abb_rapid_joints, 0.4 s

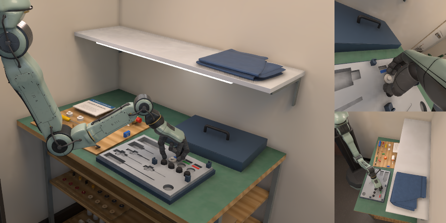R joints -5 14 107 -6 -84 9, 652 49 855, 1 0 -100, 100 -9 1, 38, tips 19 26 148, 31 83 150, 9 84 150, -14 51 68. Torso joints 610. Base. Camera 467 -1253 1625, 11 91 -40, 99 -9 6
MoveAbsJ [-5.1,14.0,107.1,-6.0,-83.9,8.7], vmax, fine, tool0;
g_MoveTo 38.4;
Set_thumb [18.5,26.2,148.3];
Set_index [30.6,82.9,149.8];
Set_middle [8.5,84.5,150.2];
Set_ring [-13.8,51.1,67.9];
Set_torso [610.5];
Set_base [0.0,0.0,0.0];

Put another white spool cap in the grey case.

MoveAbsJ [-9.5,12.6,117.2,-6.1,-92.3,8.1], vmax, fine, tool0;
g_MoveTo 42.7;
Set_thumb [19.8,25.6,148.8];
Set_index [30.6,86.6,149.8];
Set_middle [8.5,87.3,150.2];
Set_ring [-13.8,48.8,78.5];
